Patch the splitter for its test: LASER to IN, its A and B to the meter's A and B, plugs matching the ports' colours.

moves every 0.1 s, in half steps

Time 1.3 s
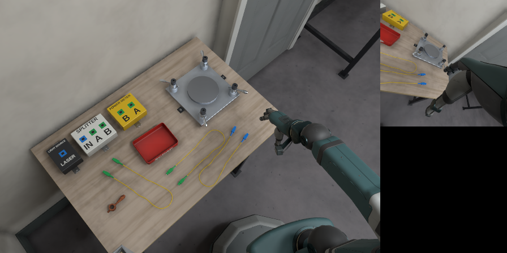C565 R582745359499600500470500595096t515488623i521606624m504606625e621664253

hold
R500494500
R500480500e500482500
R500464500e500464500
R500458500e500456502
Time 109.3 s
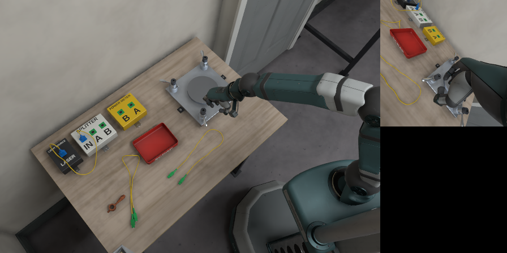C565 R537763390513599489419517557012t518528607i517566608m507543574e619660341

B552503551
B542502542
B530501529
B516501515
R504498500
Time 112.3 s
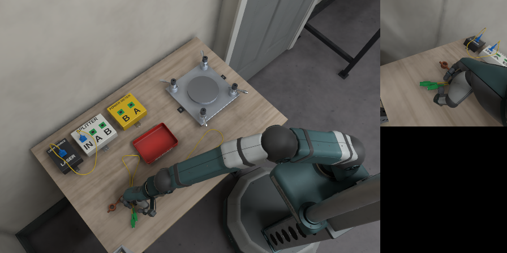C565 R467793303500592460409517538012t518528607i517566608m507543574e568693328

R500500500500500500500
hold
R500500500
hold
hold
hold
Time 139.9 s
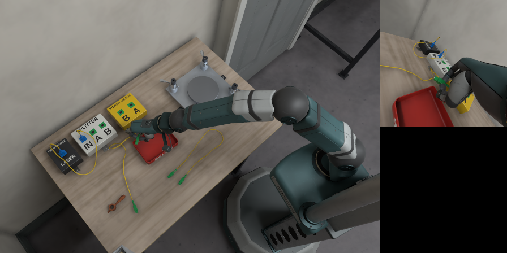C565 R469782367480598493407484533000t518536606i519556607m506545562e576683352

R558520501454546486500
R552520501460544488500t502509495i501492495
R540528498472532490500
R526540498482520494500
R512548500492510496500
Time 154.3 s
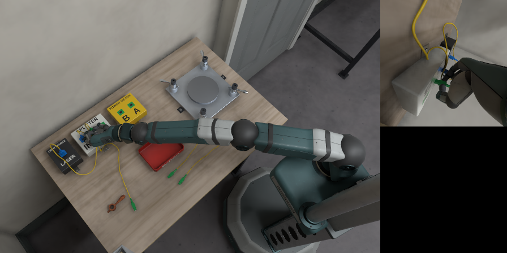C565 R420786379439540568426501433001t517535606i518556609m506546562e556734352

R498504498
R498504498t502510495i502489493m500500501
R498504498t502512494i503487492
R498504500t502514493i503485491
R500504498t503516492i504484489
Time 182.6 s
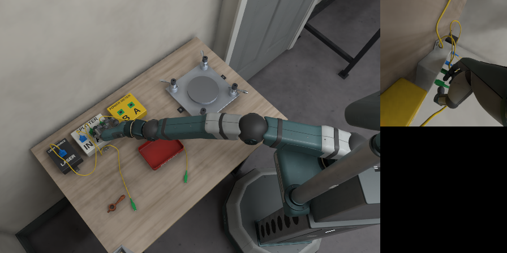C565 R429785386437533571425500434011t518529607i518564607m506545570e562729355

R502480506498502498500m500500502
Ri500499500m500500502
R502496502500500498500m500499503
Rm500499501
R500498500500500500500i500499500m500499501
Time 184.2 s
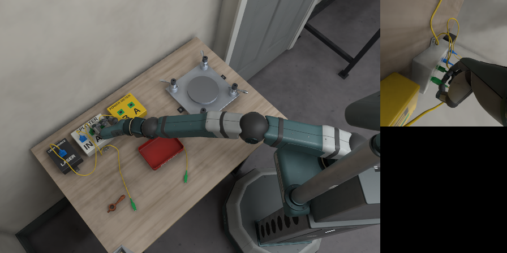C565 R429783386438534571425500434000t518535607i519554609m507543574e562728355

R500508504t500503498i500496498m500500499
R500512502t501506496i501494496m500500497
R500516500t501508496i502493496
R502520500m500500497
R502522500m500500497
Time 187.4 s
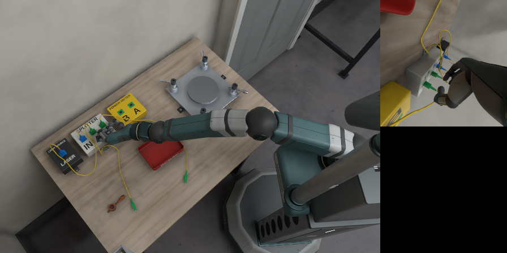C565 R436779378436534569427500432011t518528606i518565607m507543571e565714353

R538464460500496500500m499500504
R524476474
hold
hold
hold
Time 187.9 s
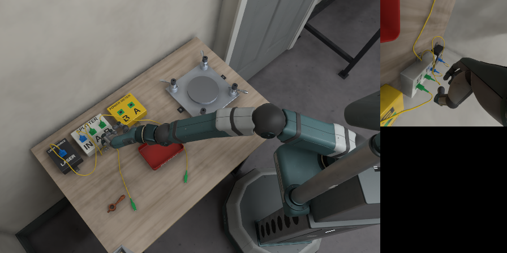C565 R440775374434534567428500430011t517528606i518566608m506543574e568705350

R514500470482502492500
R527504436464504482500
R539508408450508473500
R545512390444512467500
R547514382440516461500
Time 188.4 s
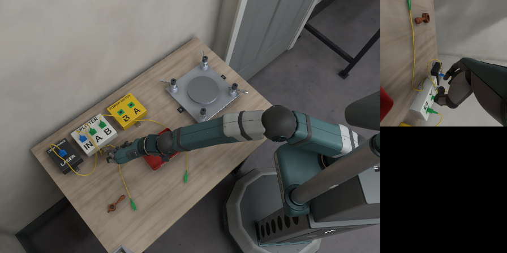C565 R449778352450570551423490437011t517528606i518566608m506543574e571696344

R547514378442520459500
R545516378446524457500
R543518380452528458500
R537526400464524466500
R527538426476520474500
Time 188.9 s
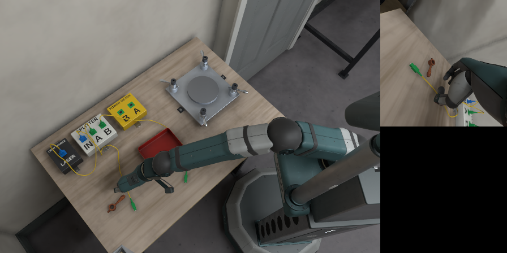C565 R462785323487597523409498460011t517528606i518566608m506543574e573694334

R514550460486512486500
R504552484
R502534496
R500512498
hold
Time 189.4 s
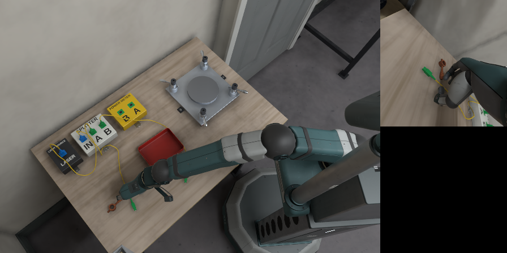C565 R463794319492598519407500463011t517528606i518566608m506543574e570700332

hold
hold
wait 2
R500508478500496500500
R500516458500492500500
R500520456502492500500
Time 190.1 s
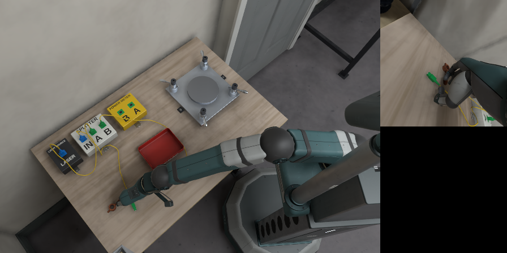C565 R463796314491598519408500460011t517528606i518566608m506543574e570701330

R502522466500494500500
R502526480500496500500
R500524492
R500516498
hold
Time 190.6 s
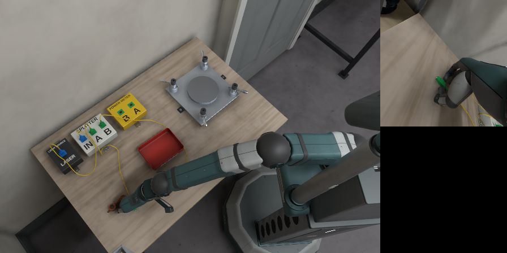C565 R463802310491598519409500458011t517528606i518566607m506543574e568705328

hold
Rt500505500i500496501
hold
Ri500495500
Ri501495500
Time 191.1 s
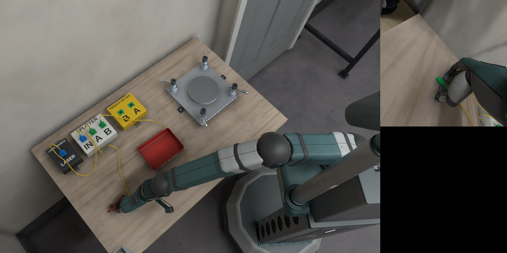C565 R463801310491598519409500458005t517533606i518562608m506543574e568705328

Rt500501500i500495500
Rt500501500i500495500
Rt500502500i500495500
Ri500499500
Rt500500499i500499499
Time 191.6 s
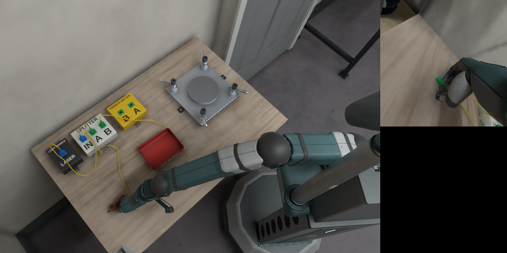C565 R463801310491598519409500458001t517534607i518558608m506543574e568705328

Rt501502498i501497498m500500498
R500502500498502500500t501504497i501495497m501500497
R500500502492512498500
R500500502484522496500t501505498i501495498m500500497
R500498502480528494500t501504499m500500497
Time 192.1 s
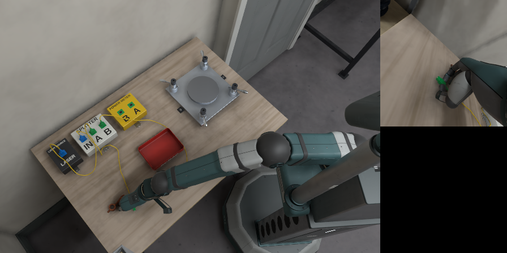C565 R464802310495599512405499468001t518534606i519557607m506543570e568705328

R502498502480528494500t500502500i500497500m500500497
R502500502480528494500m500500497
R500500500480528496500i500498499
R500500500480528498500t500502499m500501498
R500500502478528500500
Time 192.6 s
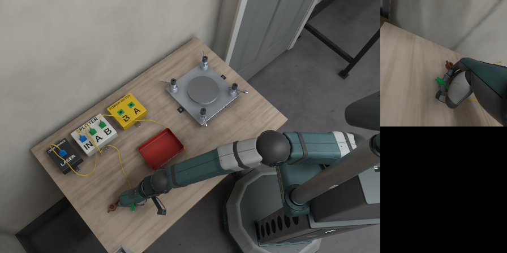C565 R464801309500600494400499494001t518534606i518557608m506544566e568705329

R502500502478528500500
R502500502478528500500
R502502502478528502500
R502502502478528504500
R502502500478526506500
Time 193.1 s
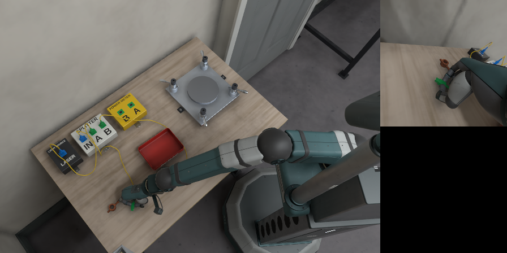C565 R464802309494596474402499520001t518534606i518557608m507544566e569703330

R500500500476526506500
R500500502476526506500
R502500502476526508500
R502500500476524510500
R502500500476522512500
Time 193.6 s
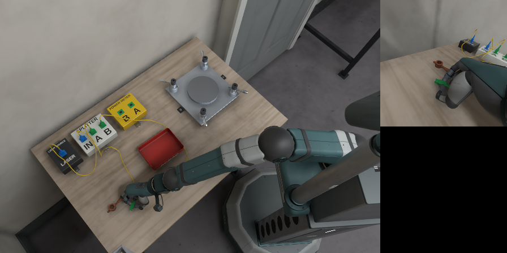C565 R464801308479587456410500543001t518534606i518557608m507544566e569701331

R502502500476522514500
R502502500476520512500
R502500500486512508500
hold
hold
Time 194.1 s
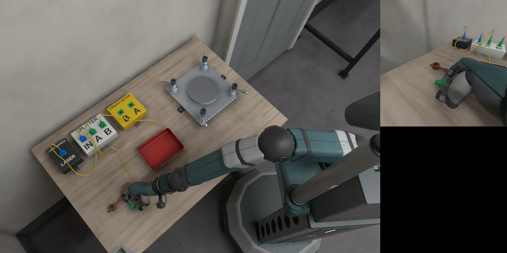C565 R463801308467579448415500553001t517534606i518557608m507544566e570701331

R500480500500500500500i501497498m500500501
R500458500t501505498i501494497
R500446500t501507497i502492496m500500499
R500450500m500501498
R500470500t501508497m500500497
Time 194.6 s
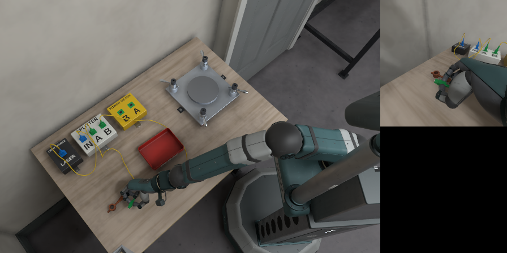C565 R463791308467579448415500553001t518534606i520557608m507545565e573695331

R500488500m500501498
Ri500492496
hold
R502494500
R500464500504496502500
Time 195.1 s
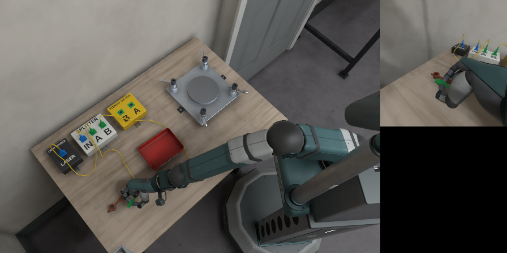C565 R463789308468579448415500553002t518534607i518557608m507545563e573694331

R500434500510492504500
R498434502526478508500
R498454502544466514500
R496474502552460519500
R498484500554460519500t501509496i502491495m500500499
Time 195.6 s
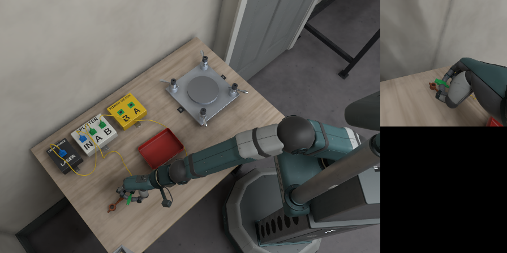C565 R463777309469589468406476525002t518534607i518557608m507545563e578687332

R500486500554460519500t501511494i502489493
R500486500556462521500t501508496i502492495
R500488502556462521500
R500490502558464521500t501509496i502491495
R500490500558466521500t500508496i501492495
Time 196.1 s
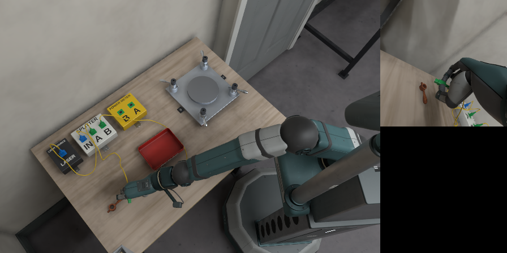C565 R462774311456590504413459474001t518534606i519557608m507545562e579685331

R502492500558466521500t500509496i501491495
R502492502558468521500t500508496i501492495
R502492502560470521500
R502494504560470521500
R500494504562472523500
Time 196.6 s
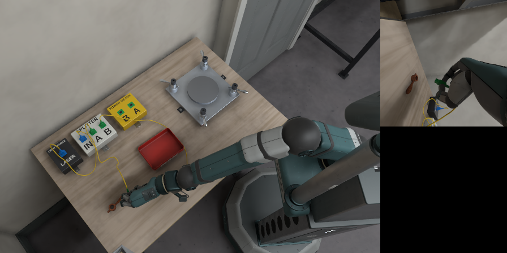C565 R462771313435568533434471431002t518534607i518557608m507545562e580684330

R500494504562474523500
R500494506560476523500
R502496506554480521500
R502498504544484516500
R500498502526492508500
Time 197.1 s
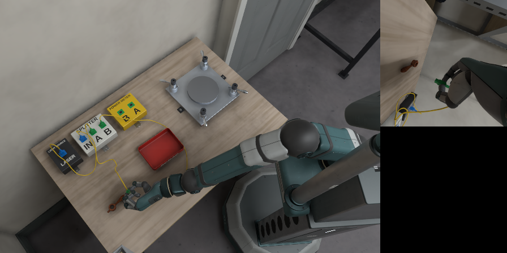C565 R461768314418536545452499412002t518534607i518557608m507545562e580685329

hold
hold
R500500502500500500500
hold
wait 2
B492500498
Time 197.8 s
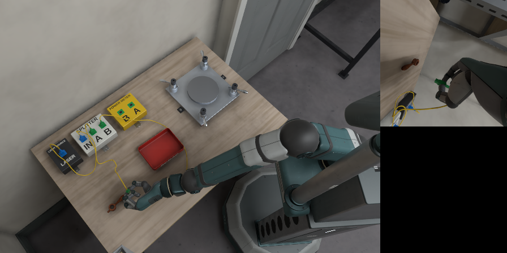C565 R461768315418535545452500412002t518534607i518557608m507545562e580686329

B479500495
B465500491
B454501488
B445501485
B440501485
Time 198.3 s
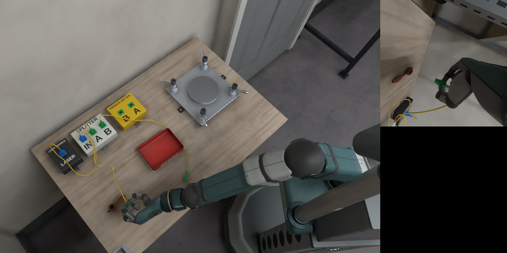C565 R461768302420535548449500414002t518534607i518557608m507545562e581686312

B440501486
B444501486
B452501488
B462500491
B475500495
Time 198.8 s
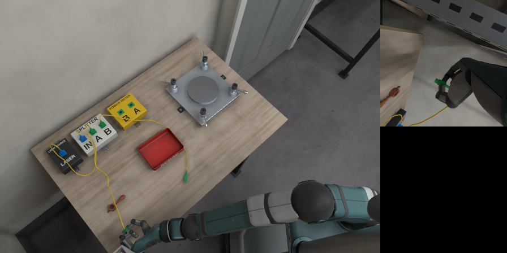C565 R461768283422535552445500416002t518534607i518557608m507545562e581685287

B489500496
R502500502 B499500491
B502500479
R500498502 B501500463
B500500449
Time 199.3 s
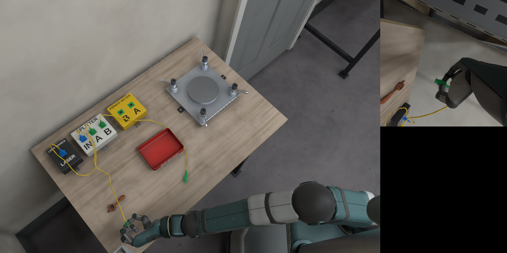C565 R462768292425535556440500420002t518534607i518557608m507545562e582685289

R502500502 B500500439
R502500502 B500500432
B500500428
B500500427
B500500431
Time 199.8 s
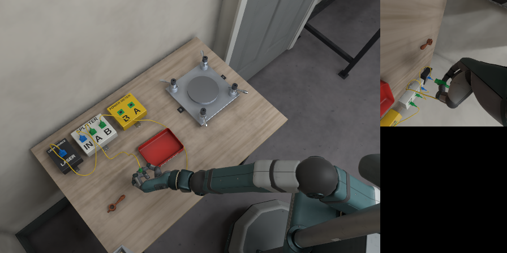C565 R472768338442535573422500438002t518534607i518557608m507545562e587685305

B500500438
B500500447
B500500459
R500500500 B500500475
R500500498 B500500490
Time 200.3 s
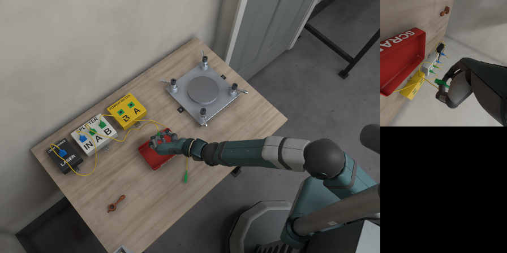C565 R486768368456535582412500453002t518534607i518557608m507545562e593685315

R498500496 B505500501
B515500507
B526500512
B537500515
B546501519
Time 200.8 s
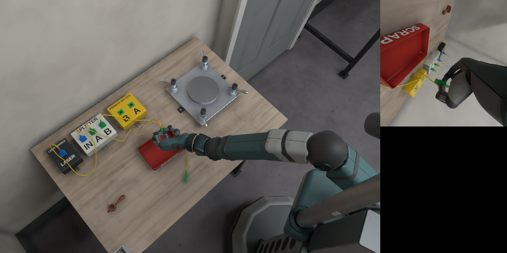C565 R488769372453535581413500450002t518534607i518557608m507545562e597686322

B553501523
B559501524
B564501526
B567502528
R500500498 B568502529
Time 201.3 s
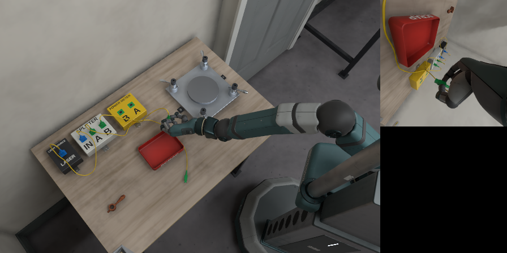C565 R495768386446535576418500442002t518534607i518557608m507545562e607686346

B568502527
B565502526
B560501524
B554501521
B547501519
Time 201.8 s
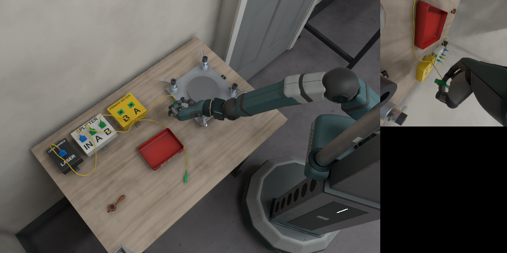C565 R500769401439535571424500435002t518534607i518557608m507545562e616686372

B539501517
R500498500 B528501511
B518500507
hold
B501500508
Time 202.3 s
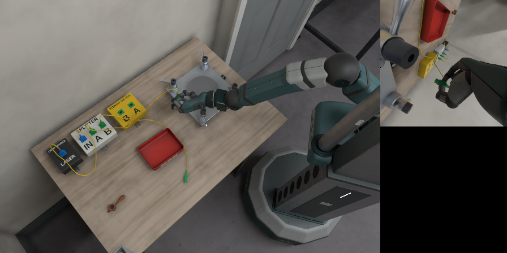C565 R502768407436535568427500432002t518534607i518557608m507545562e619685382

B499500521
R500500498 B500500537
R500500498 B500500550
B500500560
R500500498 B500500568
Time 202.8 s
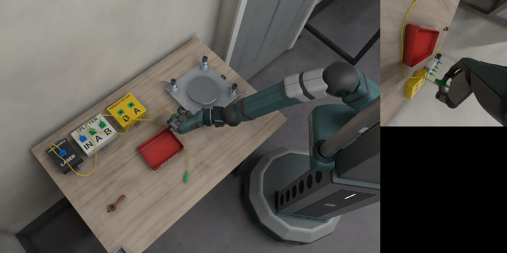C565 R497768380427535559437500422002t518534607i518557608m507545562e616685373

B500500572
B500500573
B500500571
B500500567
B500500558
